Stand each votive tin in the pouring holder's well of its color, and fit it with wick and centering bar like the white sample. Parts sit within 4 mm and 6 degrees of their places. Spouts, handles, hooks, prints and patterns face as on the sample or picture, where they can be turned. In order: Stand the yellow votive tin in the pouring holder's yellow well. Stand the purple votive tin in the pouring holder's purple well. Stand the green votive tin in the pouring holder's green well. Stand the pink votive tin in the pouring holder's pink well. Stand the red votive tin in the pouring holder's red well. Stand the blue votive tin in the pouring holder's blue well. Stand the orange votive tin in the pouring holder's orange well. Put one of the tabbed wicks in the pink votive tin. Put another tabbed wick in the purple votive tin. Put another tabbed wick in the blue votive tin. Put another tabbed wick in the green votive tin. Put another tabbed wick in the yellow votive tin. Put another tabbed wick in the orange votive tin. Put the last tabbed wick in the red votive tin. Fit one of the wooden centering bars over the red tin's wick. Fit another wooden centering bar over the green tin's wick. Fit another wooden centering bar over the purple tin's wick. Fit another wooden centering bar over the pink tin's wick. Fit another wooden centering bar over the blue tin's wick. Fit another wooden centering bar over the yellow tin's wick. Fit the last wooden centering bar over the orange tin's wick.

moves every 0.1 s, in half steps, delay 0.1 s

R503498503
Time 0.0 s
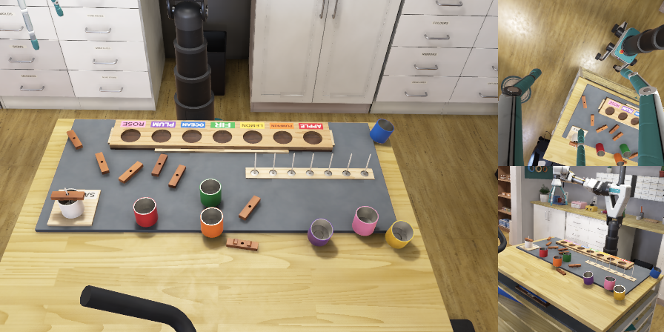C547 R362668528500600500600500491175t500404700i583548700m417548700e315609605

B501502503
B503507509
B506515518
R509496498 B509523528
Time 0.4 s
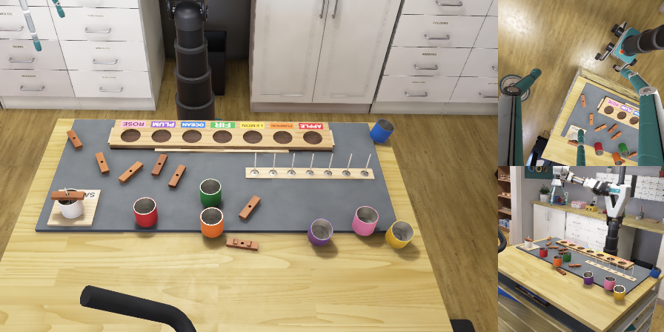C547 R365668526501600500600499493175t500404700i583548700m417548700e316609602

B512530537
B514536545
B516542552
B518547559
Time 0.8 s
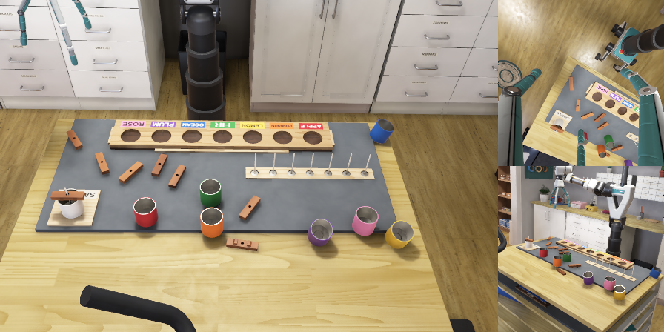C547 R392668509500600500600500505175t500404700i583548700m417548700e332608580

B520551565
B521555570
B521559574
B522561578
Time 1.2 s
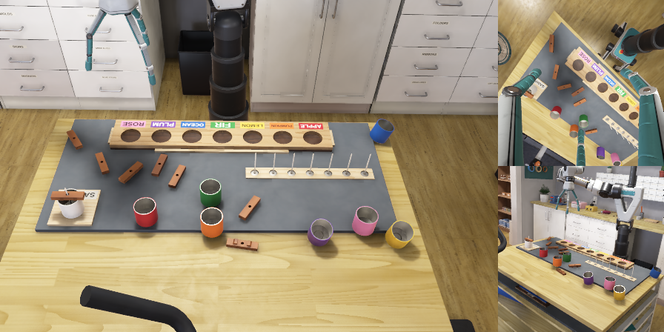C547 R441668488500600500597500526175t500404700i583548700m417548700e366608548

B522563580
B523564580
B523564580
B522563579
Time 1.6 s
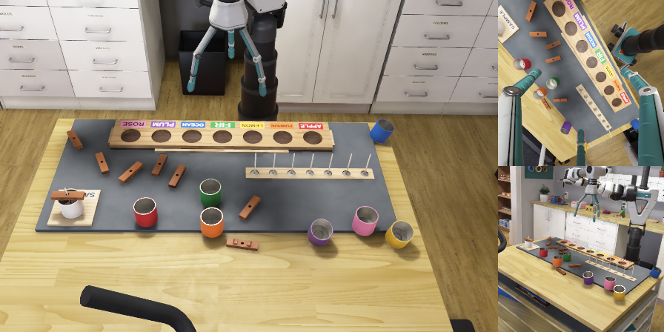C547 R503668478500600501588500548175t500404700i583548700m417548700e415609518

B521560576
B521557572
B520554568
B518549562
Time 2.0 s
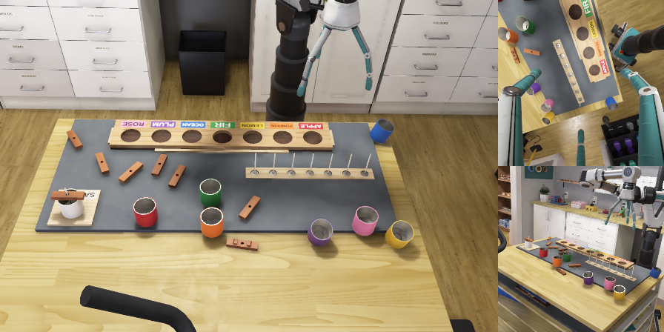C547 R562668482500600500574500567175t500404700i583548700m417548700e467609500

B517544556
B515538548
B513532540
B510525532
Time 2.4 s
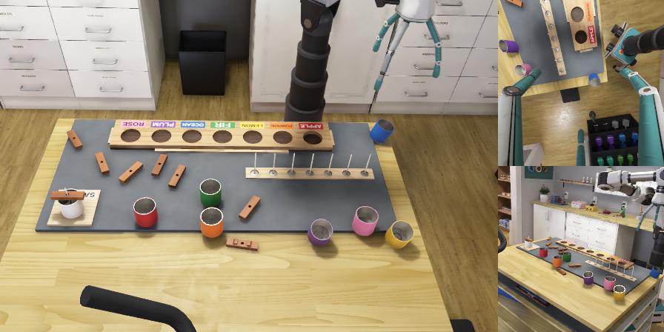C547 R603668493499600500562500578175t500404700i583548700m417548700e508610496

B507518524
B504511514
B502504505
hold
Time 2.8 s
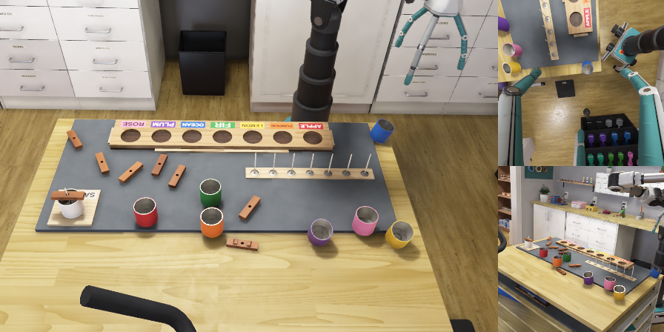C547 R617668499500600500557500582175t500404700i583548700m417548700e526610496

hold
hold
hold
hold
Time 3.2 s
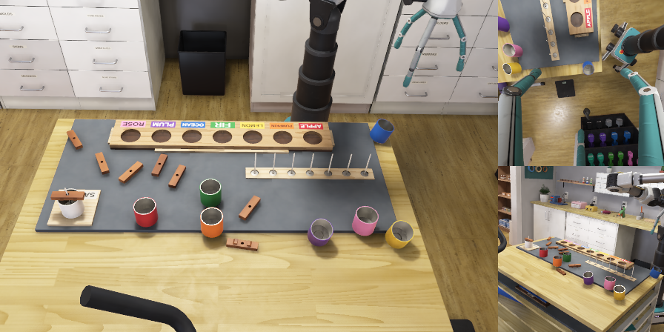C547 R616668498500600501557500582175t500404700i583548700m417548700e526610496

hold
hold
hold
hold
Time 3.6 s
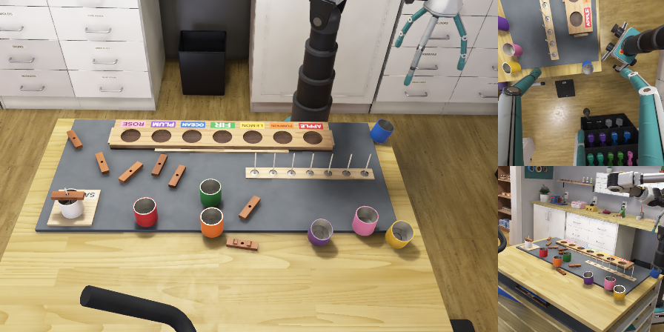C547 R617668499500600500557500582175t500404700i583548700m417548700e527609496

R498500500500502500500t500503500i497499500m503499500
R497506489500510500500t500509500i492496500m508496500
R495514472500520500500t500512500i490494500m510494500
R491526452500530500500t500511500i491494500m509494500
R487534437500538500500t500511500i491494500m509494500
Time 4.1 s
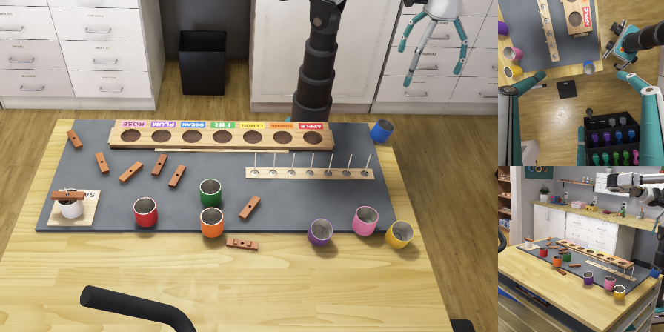C547 R616670496500600501563500578156t500416700i573542700m427542700e526610496

R485540430498544500500t500511500i491495500m509495500
R484540426498548500500t500511500i491495500m509495500
R484540426498548500500t500511500i490495500m510495500
R484540424498548500500t500511500i490495500m510495500
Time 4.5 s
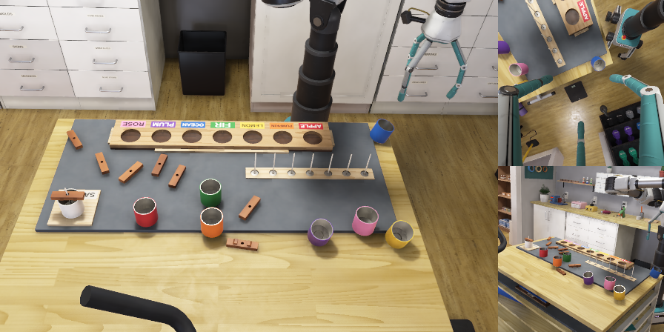C547 R614677483500600501581500559128t500430700i561535700m439535700e524614496

R486540424498548500500t500511500i490494500m510494500
R486542424498548500500t500511500i490494500m510494500
R484542424500548502500t500511500i490494500m510494500
R484540424498548501500t500511500i490494500m510494500
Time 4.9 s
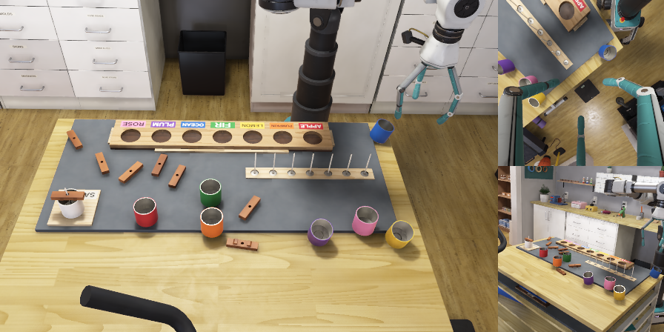C547 R612684469500600501594500533097t500446700i548528700m452528700e524617496

R486540426498548500500t500503500i496497500m504497500
R486540426498548500500t500515498i482489497m518489497
R486540424498548500500t500503500i497498500m503498500
R484540424498548500500t500511498i487493498m513493498
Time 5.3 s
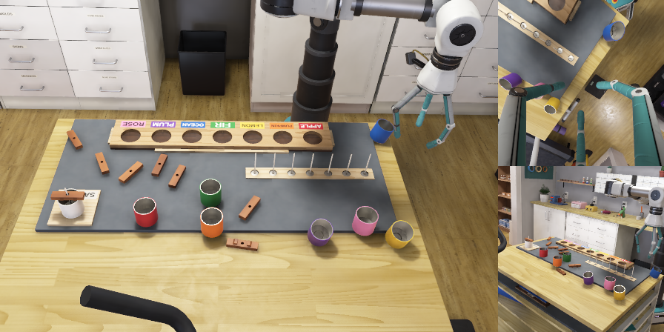C547 R609692456500600501600500505063t500460699i533519698m467519698e525619495

R486540424498548500500t500495501i506504501m494504501
R484542426498548500500
R484540426498548500500
R484540424498548500500
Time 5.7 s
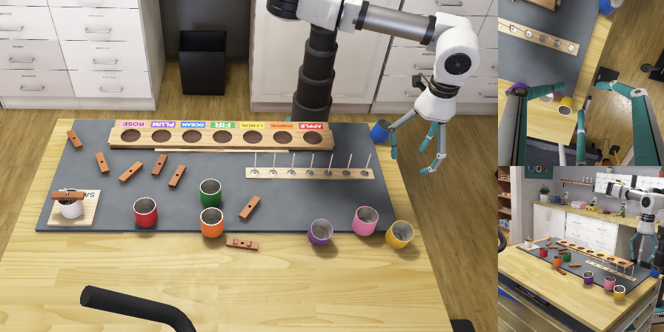C547 R607699442500600501597500476073t500456700i537521699m463521699e529620493

R484540424498548500500
R486540424498548500500
R486542426498548501500
R486544426498548501500
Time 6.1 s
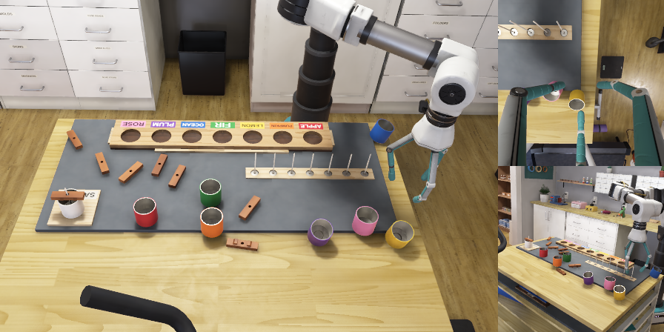C547 R604707428500600501586500450075t500456700i538522699m462522699e536622492

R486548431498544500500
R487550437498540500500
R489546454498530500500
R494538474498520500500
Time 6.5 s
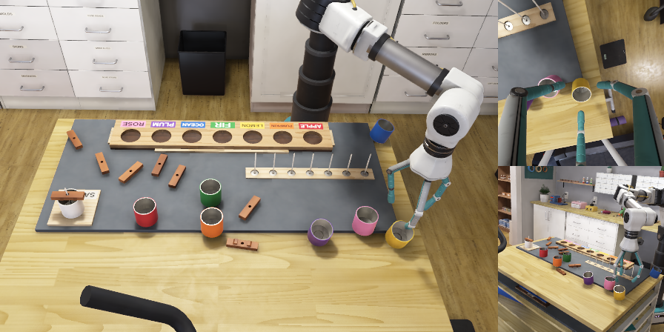C547 R602716416500600501570501429075t500456700i538522699m462522699e547625490

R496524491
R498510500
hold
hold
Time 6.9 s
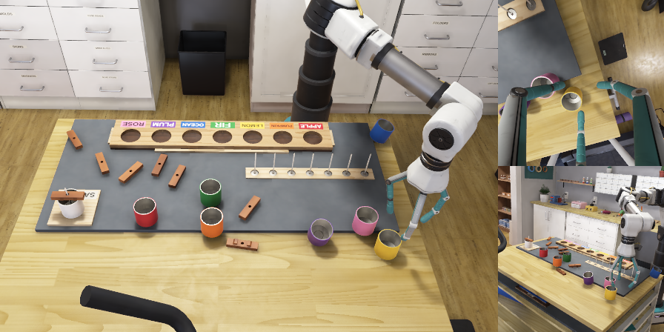C547 R602720413500600500566500425075t500456700i538522699m462522699e552628490

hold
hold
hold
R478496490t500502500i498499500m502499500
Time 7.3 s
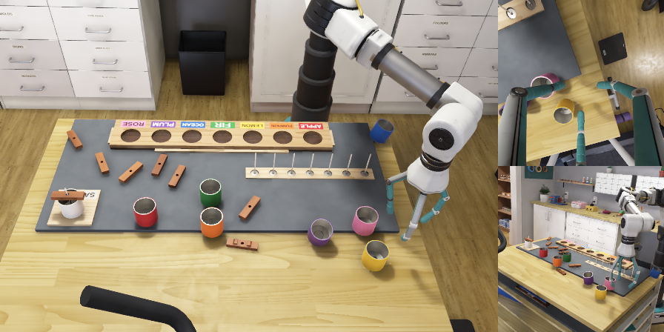C547 R602721413500600500566500425075t500456700i538522699m462522699e552628490

R455496472t500507499i492495499m508495499
R431500454t500502500i498499500m502499500
R421504445
R431510454t500498500
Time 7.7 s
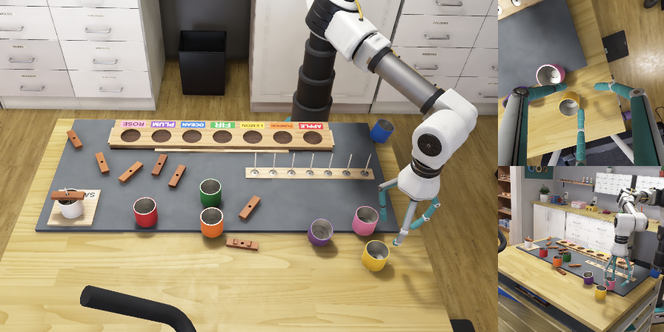C547 R594721407500600500566500425066t500460700i534520699m466520699e553629490

R450514469
R471510491
R486504505e554528505
R493498511e530516505
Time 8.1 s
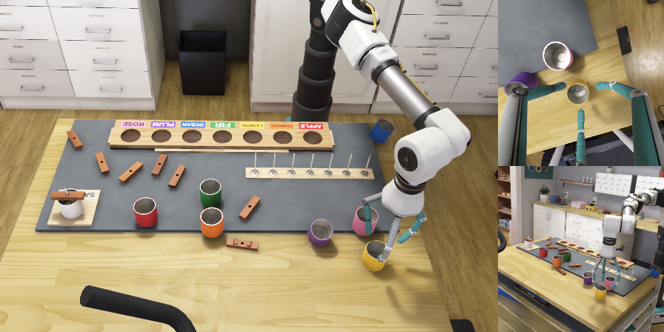C547 R586724400500600501566500425069t500459699i535521699m465521699e565636491

Re519510505
hold
hold
hold
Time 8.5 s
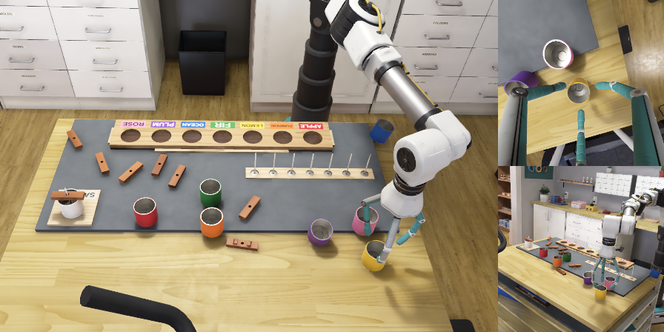C547 R586724400500600500566500425069t500459699i535521699m465521699e568637491

R497500514e503522505
R491504512e507532506
R484512513e511536507
R484510515e513528505
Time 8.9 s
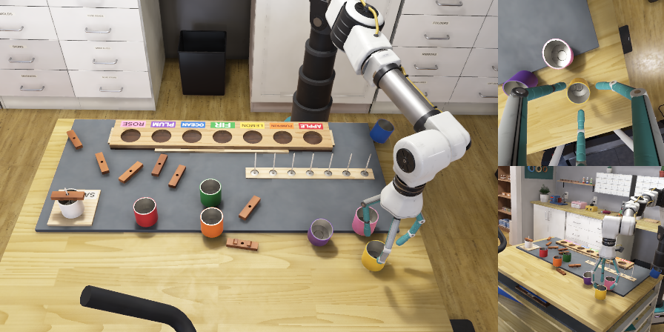C547 R585725399500600500566500425069t500459699i535521699m465521699e569639491

hold
hold
hold
hold
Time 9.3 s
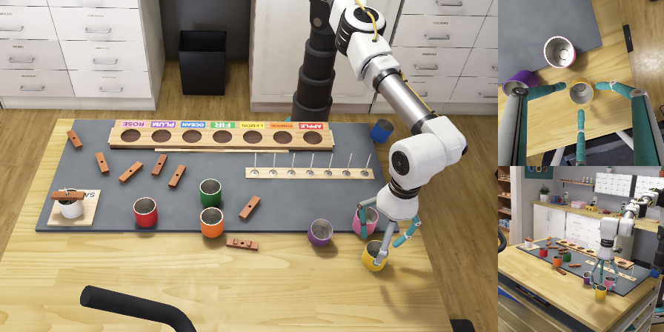C547 R584726399500600500566500425069t500459699i535521699m465521699e571642492

hold
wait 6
Re507502504
R496496517 B501501500
R496494517
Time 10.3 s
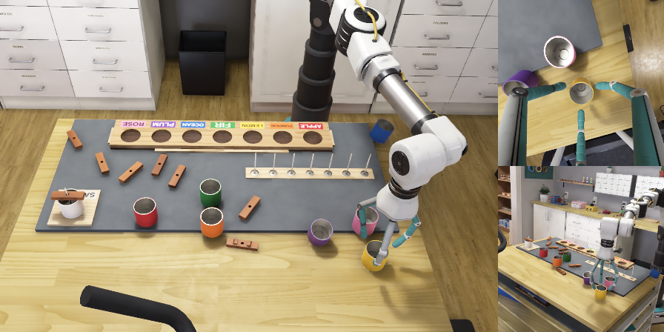C547 R584726399500600500566500425069t500459699i535521699m465521699e572642492

R496494517 B502500500
R493494519 B502500500
R490496516 B502500500
R492496515 B502501500
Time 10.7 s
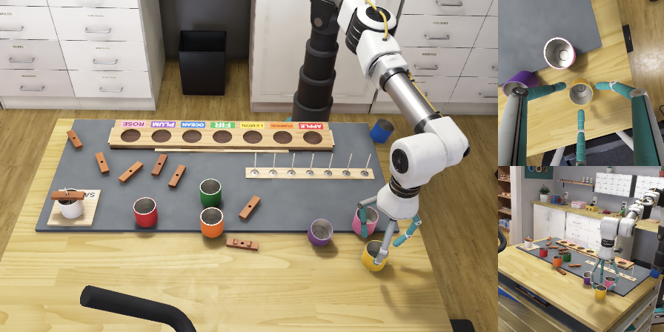C547 R584726400500600500566500425069t500459699i535521699m465521699e578642493

R492494515 B503501500
R492494515 B503501500
R492494515 B503500500
R490496514 B503500500
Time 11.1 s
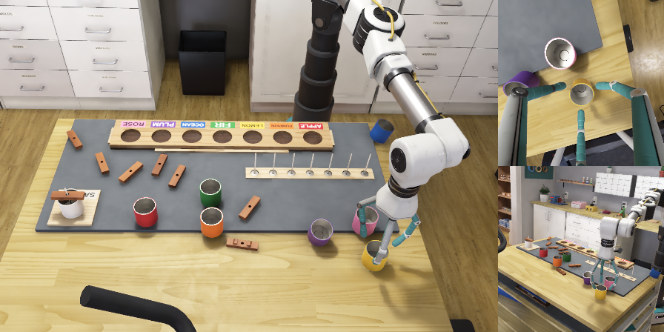C547 R584726400500600500566500425069t500459699i535521699m465521699e583642494

R491496512 B503501500
R491496512 B503501500
R493496513 B503501500
R493496513 B503501500
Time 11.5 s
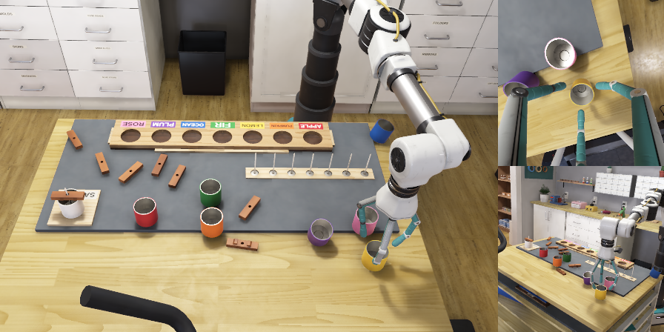C547 R584726400500600500566500425069t500459699i535521699m465521699e586642494

R493496511
R493496511 B502500500
hold
R485496509 B502500500
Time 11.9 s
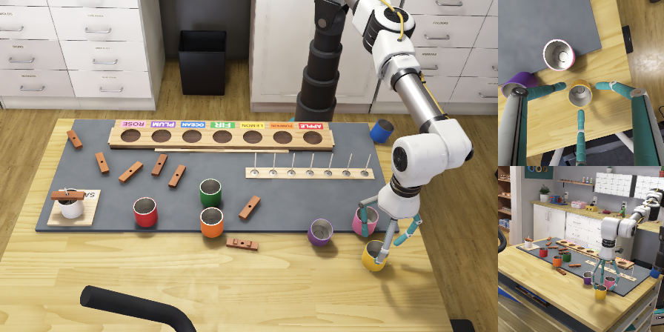C547 R585726401500600500567500426069t500459699i535521699m465521699e588642494

hold
hold
hold
hold
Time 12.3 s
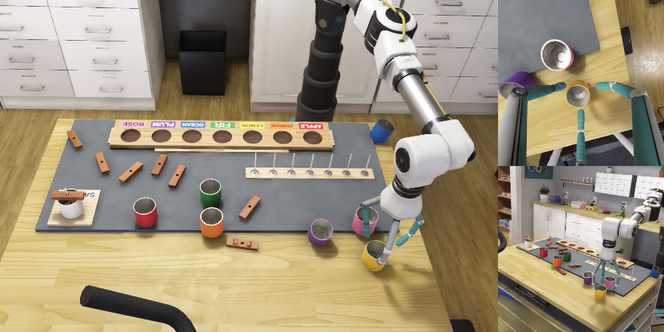C547 R586727400500600500568500426069t500459699i535521699m465521699e589643494

R498496508500500500500
hold
R497496505
R497496503
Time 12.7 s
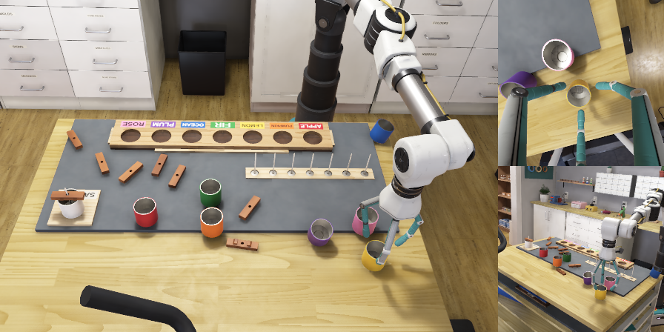C547 R585726400500600501567500426069t500459699i535521699m465521699e589642494

R489496501
R480496499500500500500
R471494499
R466490504500502498500e360494473
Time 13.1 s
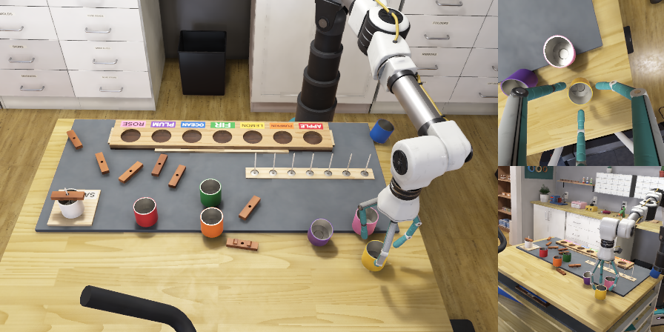C547 R584727399500600501567501426069t500459699i535521699m465521699e583642492

R464486512e349492477
R458482518e351490485
R460480527e384492496
R466478531498500500500
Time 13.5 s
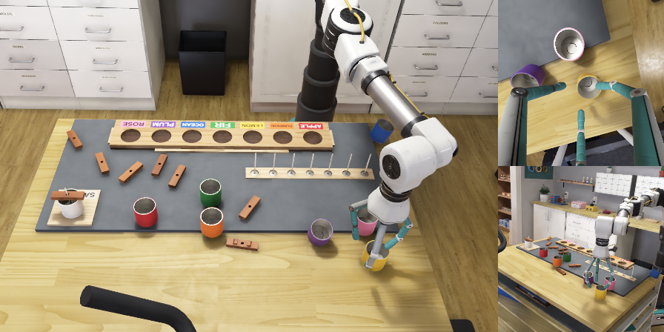C547 R578725398500600501566501425069t500459699i535521699m465521699e560640488

R469476533
R469476533
R473480532
R478484530500500500500
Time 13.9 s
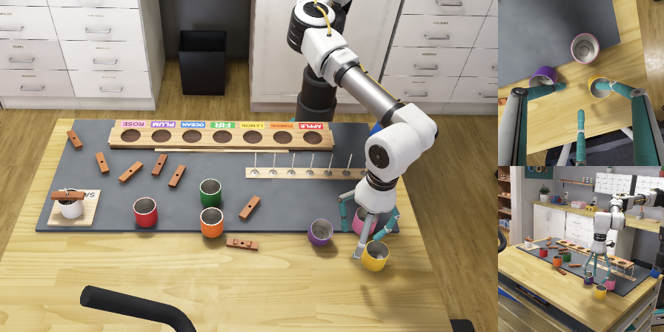C547 R572722402500600500566500425069t500459699i535521699m465521699e541638490

R486486523
R492490516
hold
R498496508
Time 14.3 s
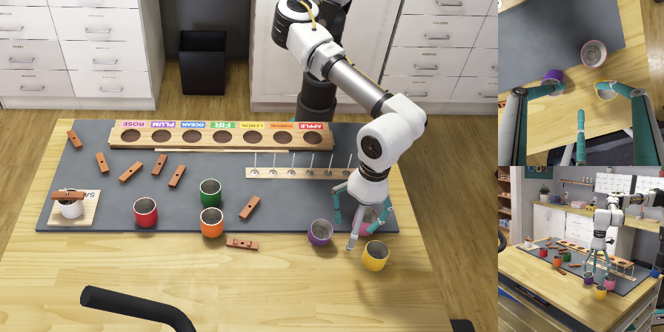C547 R569720405500600500566500425069t500459699i535521699m465521699e533637491

hold
hold
hold
hold
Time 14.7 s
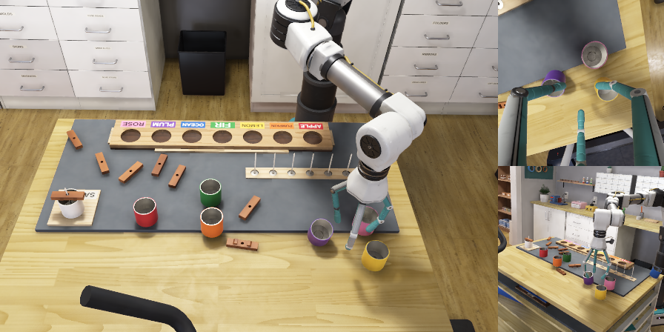C547 R568720406500600500566500425069t500459699i535521699m465521699e533637492

hold
hold
R500492508
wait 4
B504501500
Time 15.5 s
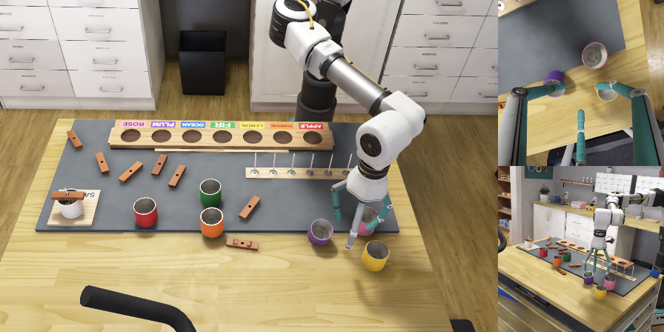C547 R568720406500600500566500425069t500459699i535521699m465521699e532636492

B515503501
B529505502
R507498504 B537507502
B535507502
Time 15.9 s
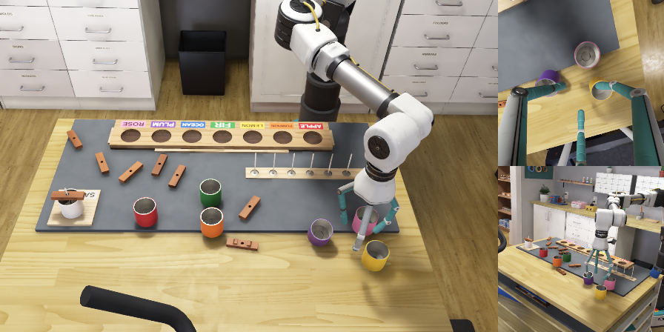C547 R574720403500600500566500425069t500459699i535521699m465521699e538636489

B524505502
hold
hold
hold
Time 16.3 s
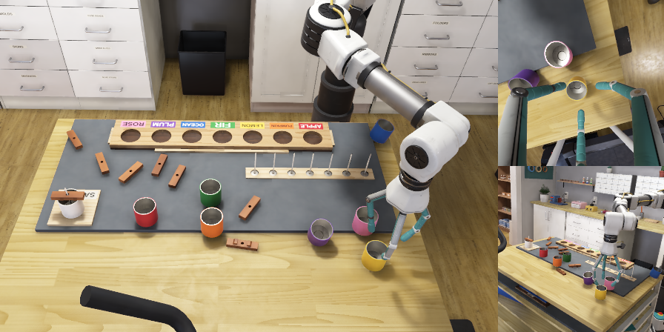C547 R587720399499600500567501426069t500459699i535521699m465521699e549636484

hold
hold
hold
hold
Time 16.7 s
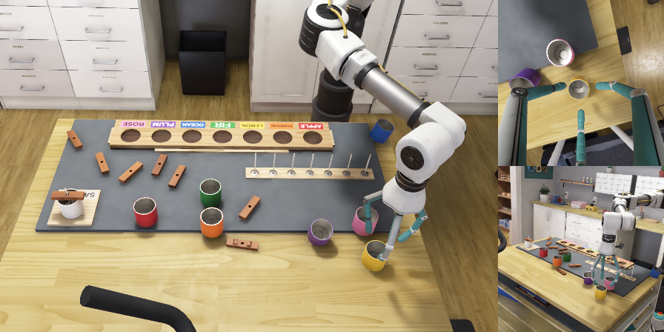C547 R586720399500600501567501426069t500459699i535521699m465521699e549636484

hold
hold
R499498506
R492508506
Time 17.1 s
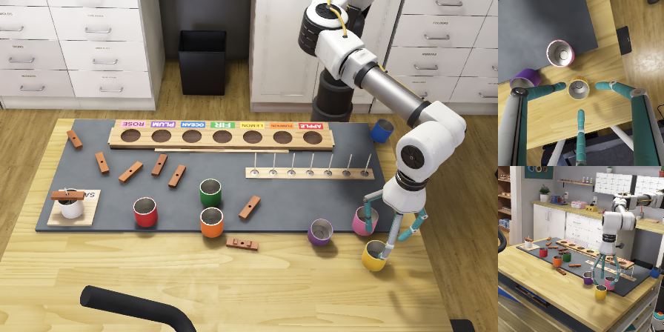C547 R586720399500600500567500426069t500459699i535521699m465521699e548636484

R486524505
R488538505
R493548504
R499550506
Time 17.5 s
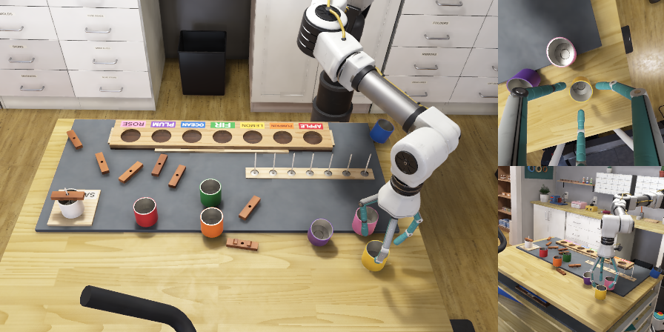C547 R584725399500600501567500426069t500459699i535521699m465521699e548637485

R499548504t500502500i498499500m502499500
R499534504t500508500i493496500m507496500
R499516504t500512500i490494500m510494500
Rt500512500i490494500m510494500
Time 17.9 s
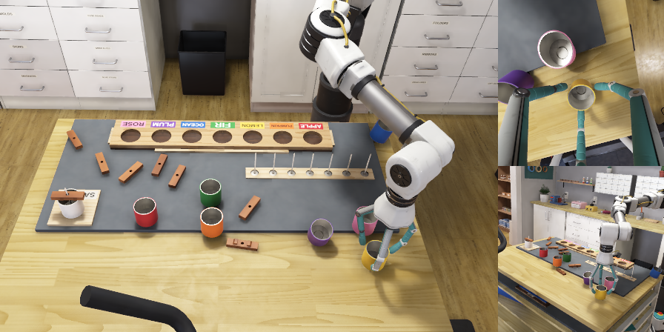C547 R584733399500600501567501426058t500464699i531518699m469518699e550640484

Rt500502500i498498500m502498500
Rt500503498i495497498m505497498
hold
Rt500503499
Rt500503500
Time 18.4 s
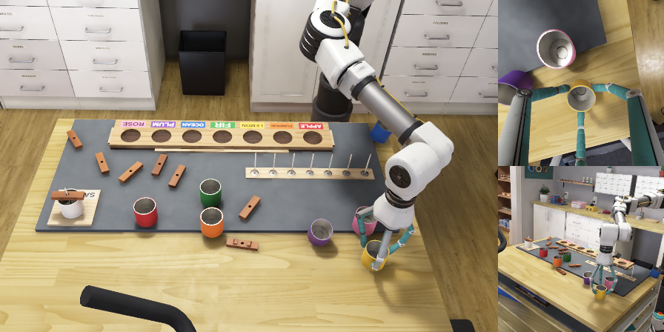C547 R584733399500600500567500426051t500468699i528516699m472516699e550640484

hold
hold
hold
Re512518501
Re512528501
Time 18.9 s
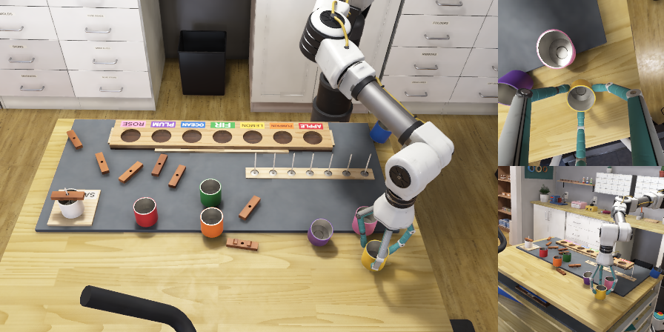C547 R584733399500600500567500426051t500468699i528516699m472516699e550640484

Re512536503
Re514540503
Re514536503
Re516538504
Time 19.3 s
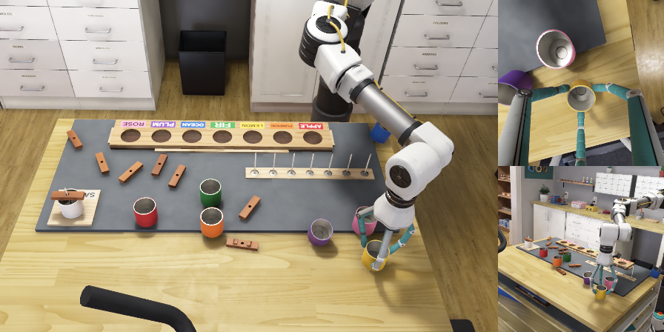C547 R584733399500600500567500426051t500468699i528516699m472516699e550645485

Re517538504
Re521544505
Re523544506
Re528546505
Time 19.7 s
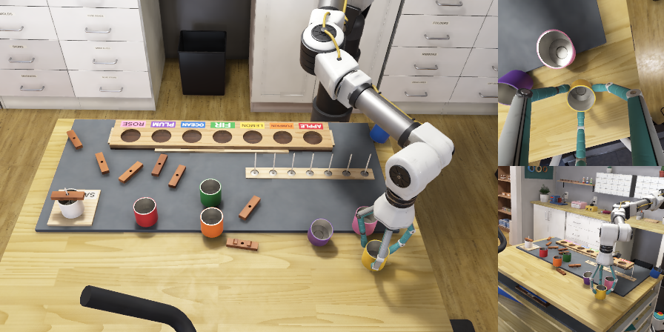C547 R584733399500600500567500426051t500468699i528516699m472516699e550650486

Re530544505
Re533544506
Re537546507
Re544546507
